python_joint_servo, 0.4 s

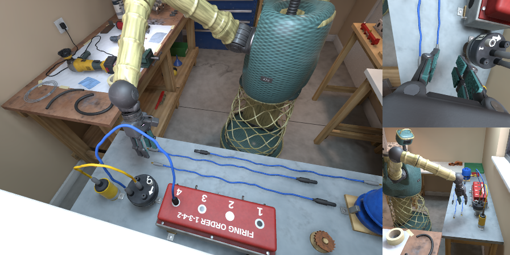R joints 139 32 26 91 -37 -51 105, 848 -270 968, 18 20 -96, 98 9 20, 40. Torso joints 503. Base. Camera 1038 97 1536, -49 -37 -79, -52 85 -8
arm.servo_j([2.424, 0.552, 0.460, 1.580, -0.653, -0.895, 1.825])
arm.gripper.move(0.040)
torso.move(0.503)
base.move(0.000, 0.000, 0.000)

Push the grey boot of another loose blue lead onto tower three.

arm.servo_j([2.325, 0.476, 0.440, 1.500, -0.720, -1.026, 1.682])
